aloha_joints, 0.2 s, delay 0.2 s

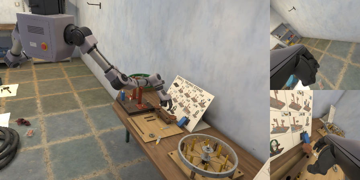R joints 3 43 69 7 -83 106, 347 -706 127, 5 -2 -100, -40 -92 -1, 52, tips 15 13 124, 23 80 125, 5 80 125, -11 40 66, -27 37 59. L joints -5 39 126 17 -86 41, 441 421 283, 0 0 -100, -93 -37 0, 0, tips 21 -44 81, 20 -47 125, 5 -44 74, -11 -40 66, -27 -38 60. Torso joints 598. Base. Camera -968 -996 871, 84 34 -42, 40 -91 6
[-0.084, 0.678, 2.207, 0.299, -1.495, 0.723, 0.00, 0.021, -0.044, 0.081, 0.020, -0.047, 0.125, 0.005, -0.044, 0.074, -0.011, -0.040, 0.066, -0.027, -0.038, 0.060, 0.061, 0.747, 1.203, 0.122, -1.456, 1.857, 0.54, 0.015, 0.013, 0.124, 0.023, 0.080, 0.125, 0.005, 0.080, 0.125, -0.011, 0.040, 0.066, -0.027, 0.037, 0.059, 0.598, 0.000, 0.000, 0.000]

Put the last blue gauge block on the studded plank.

[-0.096, 0.689, 2.213, 0.304, -1.490, 0.734, 0.00, 0.021, -0.044, 0.081, 0.020, -0.048, 0.125, 0.005, -0.043, 0.075, -0.011, -0.040, 0.066, -0.027, -0.037, 0.060, 0.052, 0.749, 1.208, 0.124, -1.459, 1.859, 0.54, 0.015, 0.013, 0.124, 0.024, 0.080, 0.125, 0.005, 0.080, 0.125, -0.012, 0.040, 0.066, -0.027, 0.038, 0.059, 0.598, 0.108, -0.038, -0.133]
